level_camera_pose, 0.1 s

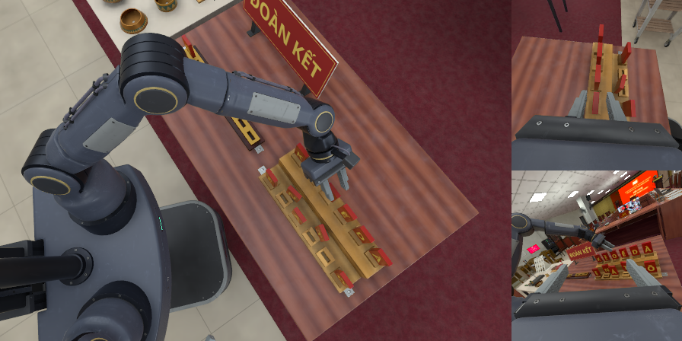R -50 593 -184, 47 7 88, 80 39 -45, 110. L 179 732 143, 36 77 -53, -82 0 -57, 36. Camera 894, -3 97 26, 100 3 0
R487648204547507588580539455110 L545683286536577447418500443036

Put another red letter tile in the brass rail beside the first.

R488648204547507588580539455110 L545684286
